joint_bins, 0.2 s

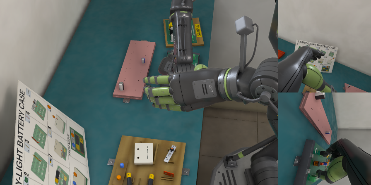R joints 91 7 -122 93 80 -114 113, 395 -159 58, -45 -54 -72, 75 -66 2, 26, tips 15 19 125, 15 75 126, 7 44 71, -10 40 64, -21 40 58. L joints 62 63 -10 108 90 -82 72, 467 283 463, 22 -81 -55, -96 -27 1, 96, tips 15 12 123, 21 -106 124, 4 -106 125, -13 -107 122, -28 -104 102. Torso joints 408. Base. Camera 552 880 1022, -1 -71 -71, -100 7 -5

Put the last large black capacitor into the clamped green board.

135 141 136 133 121 139 134 70 128 128 128 129 127 128 128 127 130 128 128 129 128 128 128 128 128 128 128 128 128 128 255 128 128 128 128 128 128 128 128 128 128 128 128 128 128 128 128 128 128 128
